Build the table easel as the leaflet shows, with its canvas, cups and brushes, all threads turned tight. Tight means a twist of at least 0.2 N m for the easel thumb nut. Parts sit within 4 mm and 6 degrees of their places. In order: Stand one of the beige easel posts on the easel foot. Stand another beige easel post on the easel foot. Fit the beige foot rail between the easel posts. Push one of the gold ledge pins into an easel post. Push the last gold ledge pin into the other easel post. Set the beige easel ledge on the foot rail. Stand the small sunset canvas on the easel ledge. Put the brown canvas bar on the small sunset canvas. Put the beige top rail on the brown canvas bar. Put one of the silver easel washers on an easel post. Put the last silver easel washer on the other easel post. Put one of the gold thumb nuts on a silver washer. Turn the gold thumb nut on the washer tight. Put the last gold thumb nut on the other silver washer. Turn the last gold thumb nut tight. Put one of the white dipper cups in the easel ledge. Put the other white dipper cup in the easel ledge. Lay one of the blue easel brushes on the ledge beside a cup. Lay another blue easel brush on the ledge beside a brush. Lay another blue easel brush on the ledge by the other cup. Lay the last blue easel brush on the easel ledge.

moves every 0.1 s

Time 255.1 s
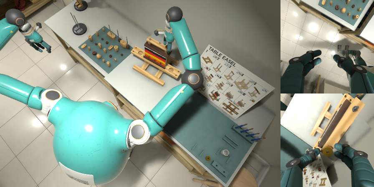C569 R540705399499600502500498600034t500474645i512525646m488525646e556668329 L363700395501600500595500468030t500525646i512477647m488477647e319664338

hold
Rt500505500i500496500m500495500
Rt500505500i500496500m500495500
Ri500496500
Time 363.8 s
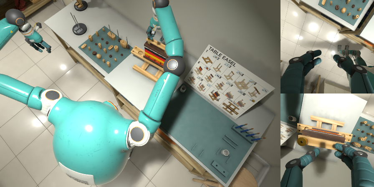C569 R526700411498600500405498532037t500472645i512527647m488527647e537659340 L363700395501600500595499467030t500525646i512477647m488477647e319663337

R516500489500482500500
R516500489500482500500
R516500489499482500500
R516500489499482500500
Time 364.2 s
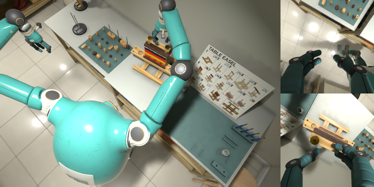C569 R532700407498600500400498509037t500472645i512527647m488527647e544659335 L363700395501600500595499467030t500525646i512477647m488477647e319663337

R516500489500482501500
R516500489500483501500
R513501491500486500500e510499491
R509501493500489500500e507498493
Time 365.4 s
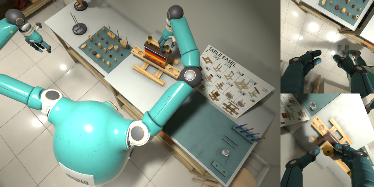C569 R541706400497600499404497474037t500472645i512527647m488527647e553662329 L363700395501600500595500467030t500525646i512477647m488477647e319663337

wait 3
R500499501501500500500t500508500i500491500m500491500
R501498501502501499500t500512500i500487500m500488500
Rt500509500i500491500m500492500
Rt500508498i500493498m500493498
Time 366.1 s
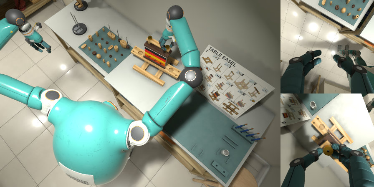C569 R541705400498600500403498475022t500480646i512519647m488519647e553661329 L363700395501600500595500467030t500525646i512477647m488477647e319663337

Rt500514493i500490495m500489495
Rt500519491i500486494m500485494
Ri500486494
Rt500520490i500484493m500483493
Rt500521489i500483493m500482492
Rt500523489i500481493m500480492
Rt500524488i500480492
Rm500479492
R499498500
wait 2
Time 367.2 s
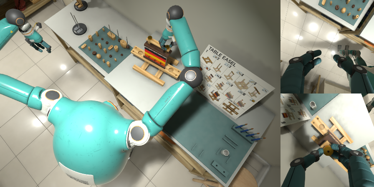C569 R541705400498600500403498475016t500483644i512517646m488517646e553661329 L363700395501600500595500467030t500525646i512477647m488477647e319663337

R500498500
Rt500523489i500481493m500480492
hold
R500498500500512500500
R501499499500535500500
R501499499500538500500t500522490i500483493m500481492
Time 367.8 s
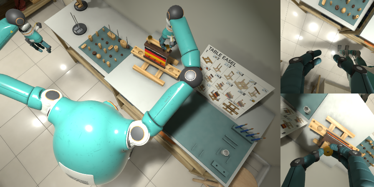C569 R541705400498600501400498506015t500484644i512514646m488518647e553661328 L363700395501600500595500467030t500525646i512477647m488477647e319663337

R501499500500521500500t500521490i500487494
Rt500519491i500488495
R500499500t500518492i500489495m500481492
Rt500517492i500490495
Rt500509497i500495498m500490497
Rt500501500i500499500m500499500
Rt500499500i500501500m500501500
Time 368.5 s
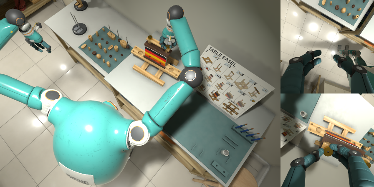C569 R541705400498600501401498516016t500483645i512514646m488519647e553661328 L363700395501600500595500467030t500525646i512477647m488477647e319663337

Rt500498500i500503500m500502500
Rt500497499i500504499m500503499
Rt500493500i500509500m500507499
Rt500492500i500510500m500506499
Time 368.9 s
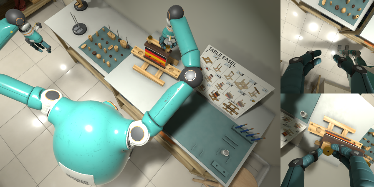C569 R541705400498600501401498516024t500479644i512519646m488522647e553660328 L363700395501600500595500467030t500525646i512477647m488477647e319663337

Rt500495501i500507501m500504500
hold
hold
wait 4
R500501500
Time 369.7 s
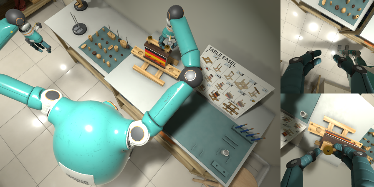C569 R541705400498600501401498516035t500474645i512526647m488526647e553661328 L363700395501600500595500467030t500525646i512477647m488477647e319663337

hold
hold
hold
R500492500t500494500i500505500m500505500
R500484499500498500500
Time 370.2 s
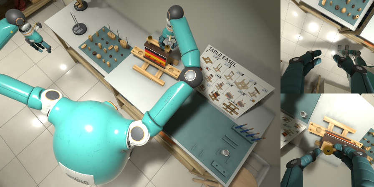C569 R541704400498600500401498516036t500473645i512526647m488526647e553660328 L363700395501600500595500467030t500525646i512477647m488477647e319663337

R500486495500491502500i500505500
R501494489501484504500
R504501477503475509500
R507506467505469513500
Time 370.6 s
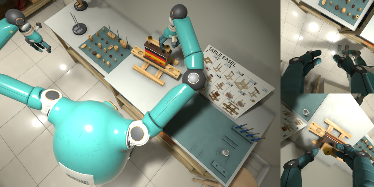C569 R541701395491600502401491493046t500468645i512531647m488531647e557660323 L362700395501600500595499467030t500525646i512477647m488477647e319663337

R511513462507467515500e536514456
R513519464509467516500
R518526468510468514500
R522532472511470511500
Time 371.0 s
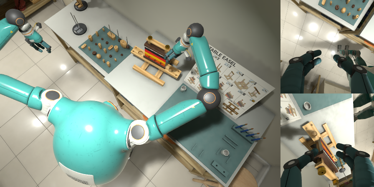C569 R547708380469595506419477446046t500468645i512531647m488531647e572668305 L363700394501600500595499467030t500525646i512477647m488477647e319663337

R526537477510472507500
R528540481509475503500
R528541484508477499500
R529541485507479496500
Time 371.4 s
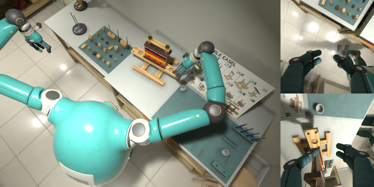C569 R558725371462592506447483417046t500468645i512531647m488531647e577676294 L363700395501600500595499468030t500525646i512477647m488477647e319663337

R529541485506480494500
R528541484505481492500
R526539483504481490500e503505490
R523536483503481490500e502503491
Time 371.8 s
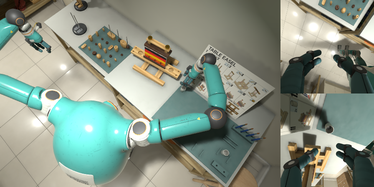C569 R569741365469595503469493405046t500468645i512531647m488531647e579680289 L363700395501600500595500467030t500525646i512477647m488477647e319663337

R517529486503482493500e502504493
R510523490502485495500e501503496
R504517495502491497500e501502498
R499514499501496499500
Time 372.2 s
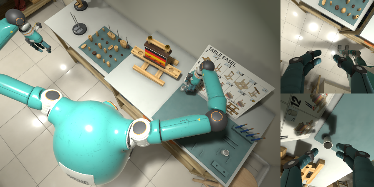C569 R576753359479598501493499400046t500468645i512531647m488531647e580681287 L363700395501600500595500468030t500525646i512477647m488477647e319663337

R498509500
hold
hold
hold
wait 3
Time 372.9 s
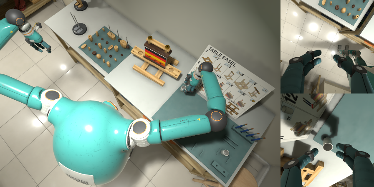C569 R575756359479598501494500400046t500468645i512531647m488531647e580682287 L363700395501600500595500467030t500525646i512477647m488477647e319663337

R498507500
R497514500
R496516500
R496513500
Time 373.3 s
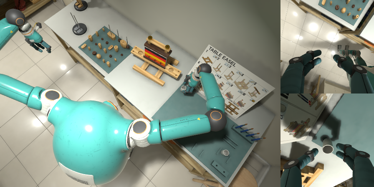C569 R574760359479598501494499400046t500468645i512531647m488531647e580683288 L363700395501600500595500467030t500525646i512477647m488477647e319663337

R497511500
R498510500
R499507500
hold
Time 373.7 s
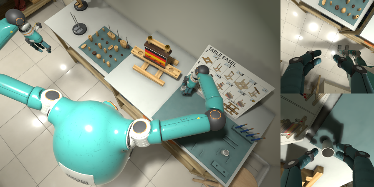C569 R573764359479598501494499400046t500468645i512531647m488531647e580685289 L363700395501600500595500467030t500525646i512477647m488477647e319663337

hold
hold
Rt500508500i500492500m500492500
Rt500502500i500498500m500498500
Rt500505499i500496499m500496499
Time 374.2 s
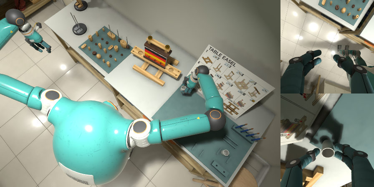C569 R573764359479598501494499400038t500472645i512527647m488527647e580685289 L363700395501600500595500467030t500525646i512477647m488477647e319663337

Rt500505500i500495500m500495500
Rt500505500i500495500m500495500
hold
Rt500501500i500499500m500499500
Rt500504499i500497499m500497499
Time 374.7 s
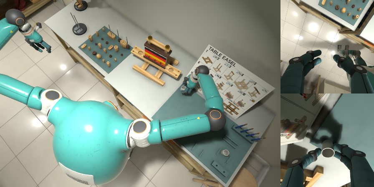C569 R573764359479598501494499400029t500476645i512523646m488523646e580685288 L363700395501600500595500467030t500525646i512477647m488477647e319663337

Rt500502500i500497500m500497500
Ri500498500m500498500
Rt500505498i500496499m500496499
Rt500508497i500494498m500495498
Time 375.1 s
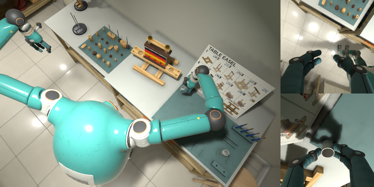C569 R573764359479598501494499400027t500477645i512522647m488521646e580685288 L363700395501600500595500467030t500525646i512477647m488477647e319663337

hold
Rt500508498i500494498m500494498
hold
Rm500494499
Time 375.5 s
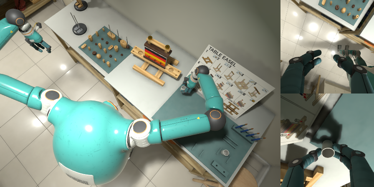C569 R573764359479598501494499400025t500479645i512521646m488521646e580685288 L363700395501600500595500467030t500525646i512477647m488477647e319663337

hold
R500495500
R500486500
R499475502
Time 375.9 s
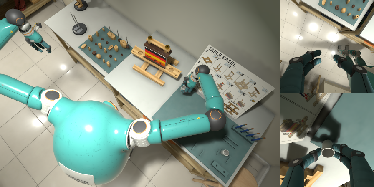C569 R573762359479598501494499400025t500479645i512521646m488521646e580684288 L363700395501600500595500467030t500525646i512477647m488477647e319663337

R497465504500499499500
R494461508501497499500
R490462514503497498500
R486468520503498498500
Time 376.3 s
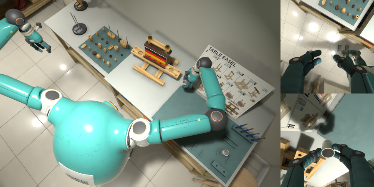C569 R571746363481598503496502400025t500479645i512521646m488521646e579680288 L363700394501600500595500468030t500525646i512477647m488477647e319663337

R482473526502499498500
R478479532
R473485537500502500500e491497536
R472492537499504501500e488499537
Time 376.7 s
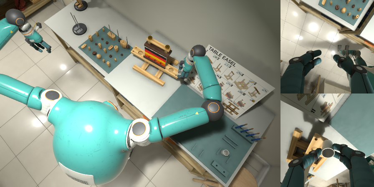C569 R563737374482598504497504400025t500479645i512521646m488521646e576679300 L363700394500600500595500468030t500525646i512477647m488477647e319663337

R475497534499504501500e487500535
R481502526
R488504517501502500500
R494508508
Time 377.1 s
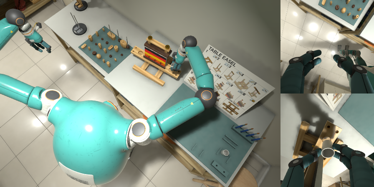C569 R553737387481598504493502400025t500479645i512521646m488521646e572679312 L363700395501600500595500467030t500525646i512477647m488477647e319663337

R498511502
R500511500
R500506500
hold
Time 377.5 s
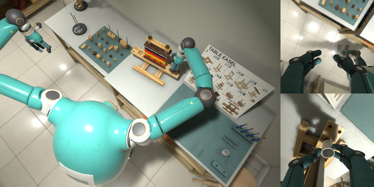C569 R553741388481598505492503400025t500479645i512521646m488521646e572681313 L363700395501600500595500467030t500525646i512477647m488477647e319663337

hold
hold
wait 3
R500504500499500501500
R499507499
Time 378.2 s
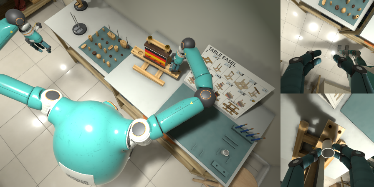C569 R553742388481598504492502400025t500479645i512521646m488521646e572681313 L363700394501600500595500468030t500525646i512477647m488477647e319663337

R499508499499500501500
R500507500
R500506500
R500504500
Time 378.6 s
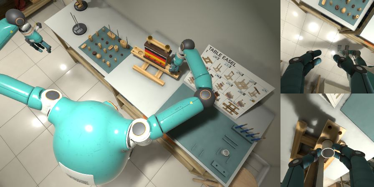C569 R552744388480598503492502400025t500479645i512521646m488521646e572682313 L363700395501600500595500467030t500525646i512477647m488477647e319663337

R500503500
R500503500
hold
hold
hold
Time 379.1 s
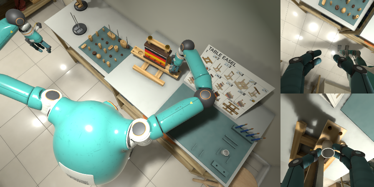C569 R552745388480598503491502400025t500479645i512521646m488521646e572683313 L363700395501600500595500467030t500525646i512477647m488477647e319663337

R500502500
R500505501
R500506501
R500506500
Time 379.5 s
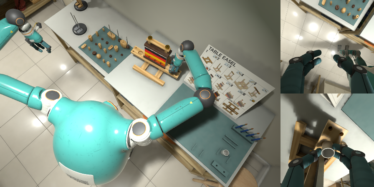C569 R552747388480598503492502400025t500479645i512521646m488521646e572684313 L363700395501600500595500467030t500525646i512477647m488477647e319663337

hold
hold
hold
Rt500504499i500497499m500497499
Rt500499500i500499500m500499500
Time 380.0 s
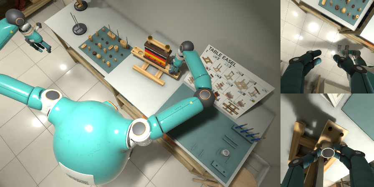C569 R552748388480598503491502400025t500478645i512521646m488521646e572684313 L363700395501600500595500467030t500525646i512477647m488477647e319663337

Rt500498500i500502500m500502500
Rt500497500i500503500m500503500
Rt500497500i500504500m500504500
Rt500495500i500506500m500506500
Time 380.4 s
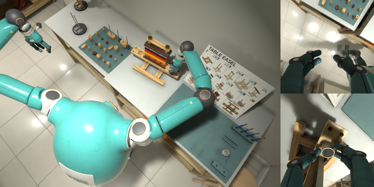C569 R552748388480598503491502400032t500475645i512524646m488524646e572684313 L363700395501600500595500467030t500525646i512477647m488477647e319663337

Rt500495500
Rm500504500
hold
Rt500499500
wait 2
R502490500t500497500i500502500m500502500
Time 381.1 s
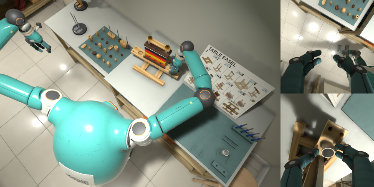C569 R552748388480598503491502400041t500470645i512528646m488529647e572684313 L363700395501600500595500467030t500525646i512477647m488477647e319663337

R504480499
R505478498500499500500t500498500i500502500m500502500
R506483496500498501500
R509491490501496502500
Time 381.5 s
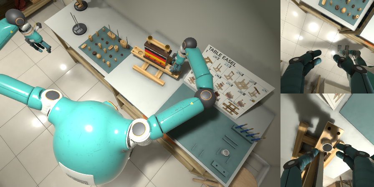C569 R554741388480598503493502400045t500468645i512530646m488530647e572681312 L363700394501600500595500468030t500525646i512477647m488477647e319663337

R514499481503493504500
R521504469506489506500
R526506460508487508500
R529508456509485509500
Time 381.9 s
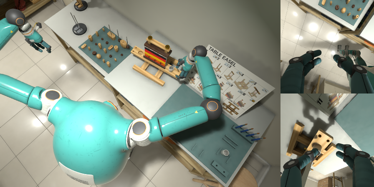C569 R563740375471595508507510401045t500468645i512530646m488531647e578682297 L363700395501600500595499467030t500525646i512477647m488477647e319663337

R529508455509484509500
R528508454510483508500
R528508453510483507500
R528507453509483506500
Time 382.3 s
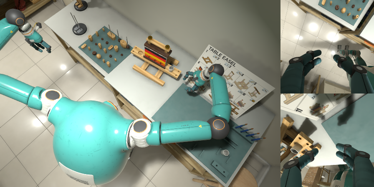C569 R573743358460591513526525407045t500468645i512531646m488531647e580681277 L363700395501600500595499467030t500525646i512477647m488477647e319663337

R528507454509483505500
R528507454509483503500
R528506453509484502500
R527505452507485500500
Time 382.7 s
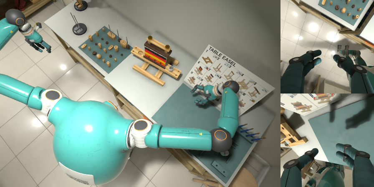C569 R586746335451586514548540422045t500468645i512531646m488531647e579677265 L363700395501600500595499468030t500525646i512477647m488477647e319663337

R526504452506486498500
R525503453505488496500
R525502453503489495500
R525502452501491493500
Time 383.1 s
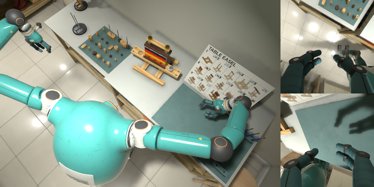C569 R597747314453588511563542435045t500468645i512531646m488531647e576673257 L363700395501600500595499467030t500525646i512477647m488477647e319663337

R524502452499493491500e491491480
R524502452497494490500
R523501453496495490500
R524502452494497489500
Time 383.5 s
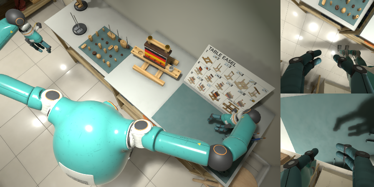C569 R608748292465594504574531440045t500468645i512531646m488531647e572669249 L363700394501600500595500468030t500525646i512477647m488477647e319663337

R524502453493498489500
R524503453492498489500
R524503453492498489500
R522504456492498490500
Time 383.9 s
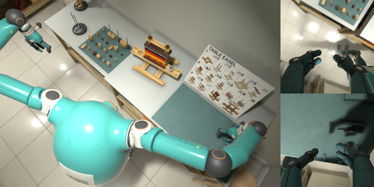C569 R618748272481598493579511440045t500468645i512531646m488531647e568665245 L363700395501600500595500467030t500525646i512477647m488477647e319663337

R520505461492497492500e498499495
R515505472493496495500e500502497
R510507482496495497500
R504510490498497498500
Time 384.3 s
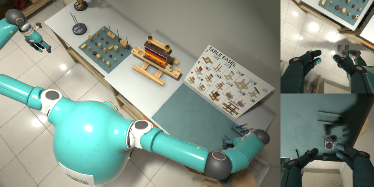C569 R625751258490598483583499444045t500468645i512531646m488531647e568665244 L363700395501600500595500468030t500525646i512477647m488477647e319663337

R499511495499499499500
R498508499
hold
R500500500
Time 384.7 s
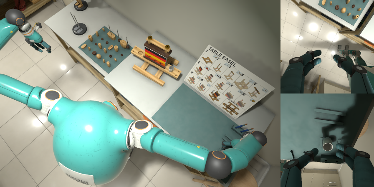C569 R625754257491598482583498445045t500468645i512531646m488531647e568665244 L363700395501600500595500467030t500525646i512477647m488477647e319663337

hold
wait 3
R500507499
R499514497
R498515497500500501500
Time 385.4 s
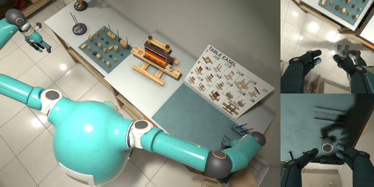C569 R625756256491598482583498445045t500468645i512531646m488531647e569666245 L363700395501600500595500467030t500525646i512477647m488477647e319663337

R498513497
R498512498
R498511498
R499507499
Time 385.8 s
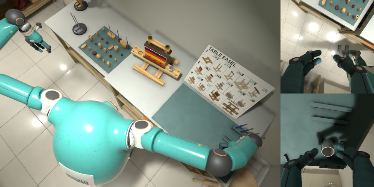C569 R624762255490598482583499445045t500468645i512531646m488531647e570667246 L363700395501600500595500467030t500525646i512477647m488477647e319663337

hold
hold
hold
Rt500508500i500492500m500492500
Rt500501500i500499500m500499500
